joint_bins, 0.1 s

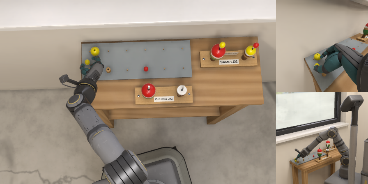R joints -19 22 3 114 92 -39 -1, 572 83 50, 65 23 -72, 34 -94 0, 19, tips 13 17 105, 13 61 105, 5 37 62. Torso joints 443. Camera 187 6 1318, 18 -5 -98, -27 -96 -1

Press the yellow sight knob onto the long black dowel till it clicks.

128 132 127 127 125 128 132 59 128 128 128 128 128 128 128 128 128 128
